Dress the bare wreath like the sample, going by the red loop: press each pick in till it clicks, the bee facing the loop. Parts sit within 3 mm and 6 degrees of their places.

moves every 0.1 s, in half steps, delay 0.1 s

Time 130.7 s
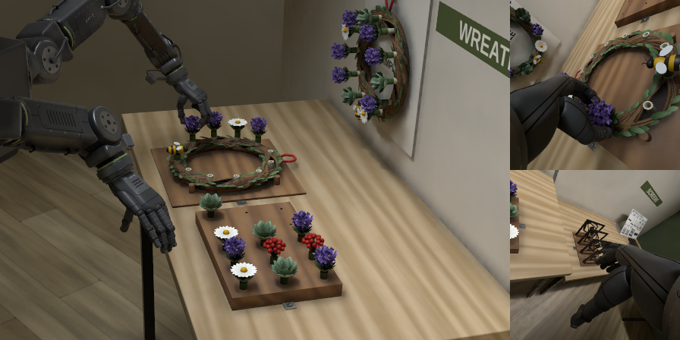C526 R462688568499600500587501450081t513490603i518589604m503590605r489590602l476588586e397616525 L468721774500600500406500535042t513489604i520435605m505435605r492465547l482465543e420628739

L496494501t500501500i500498500m499499500
L494482499t500501500i500498500m500498500
L495464496t500503500i500497500m500497500
L498442497t500507499i500491500m501491500r500500503l500500502e484462495
L498426497t499507500i500490500m501489500r500501503l500501503
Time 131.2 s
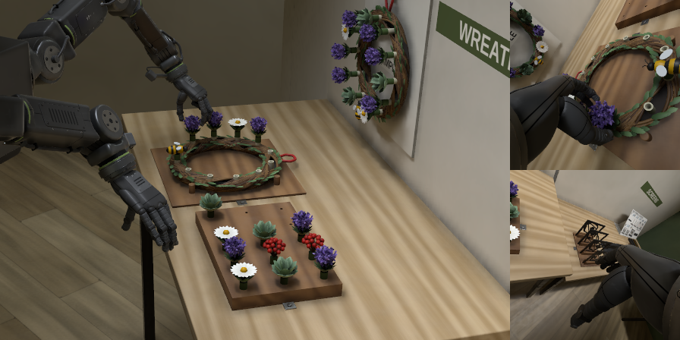C526 R463687569499600500587500450081t513490603i518589604m503590605r489590602l476588586e397616525 L468718774499600500406499535050t513493604i520430605m504432605r492465547l482465543e419625739

L502426479500498500500t499504500i500494500m501493500r500501506l500502505
L506436451499494498500i500499500m501498500r500500504l500501503
L510452417499490498500t500499500i500502500r500500503l500500503
L515466386500486500500i500501500r500500502
L518480367500482500500
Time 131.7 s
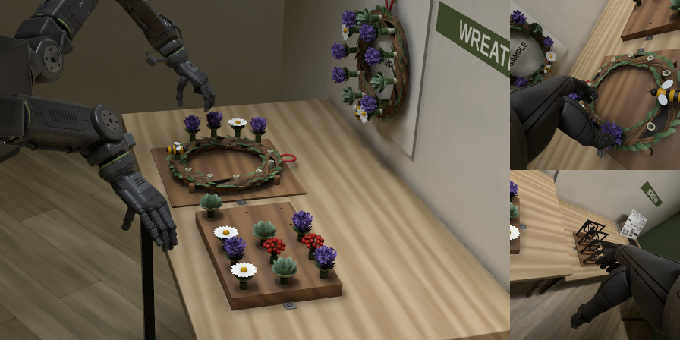C526 R463687569499600500587501450081t513490603i518589604m503590605r489590602l476588586e397616525 L469706766500600500405500532062t512498604i520424605m505423605r492465553l482467548e414613736

L519490358498480501500r500500502l500500501
L519498356497478500500
L521502354497476500500r500501501l501501501
L518506354500474500500
L518508354500474500500
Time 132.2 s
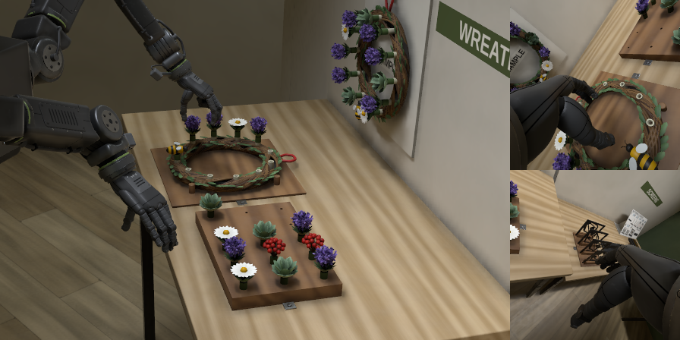C526 R463687568499600500587501450081t513490603i518589604m503590605r489590602l476588586e397616525 L475705738500600500401500517062t513498604i520424605m505424605r492466555l482467550e408603732

L516510355498474501500e474570545
L518510354498476501500e500584543
L519512356500476500500e531592534
L522514356502476499500
L522518359502476499500
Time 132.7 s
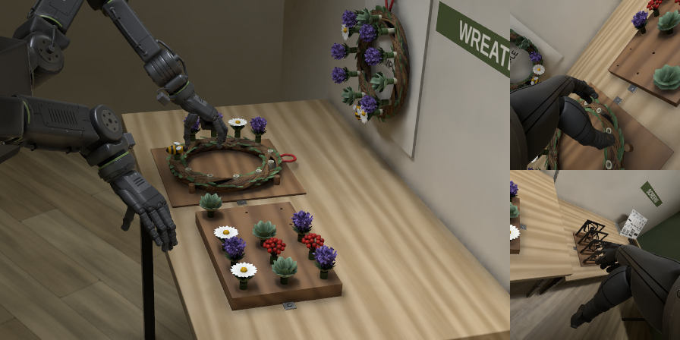C526 R463687569499600500587500450081t513490603i518589604m503590605r489590602l476588586e397616525 L479708708499600500400499499062t513498604i520424605m505424605r492466555l483467550e405616740

L522524359500478497500
L518532371500482497500
L514542389499486498500
L509554418500490500500
L503566450
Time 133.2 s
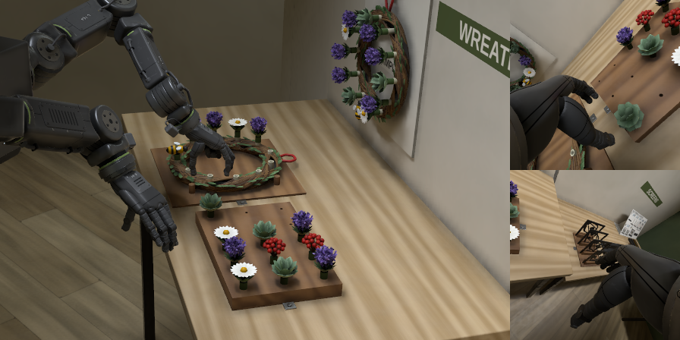C526 R463688568499600500587500450081t513490603i518589604m503590605r489590602l476588586e397616525 L484715683500600500401500486062t513498604i520424605m505424605r492466555l483467550e423638740

L499566476
L498558491
L496540498
L497522500
hold
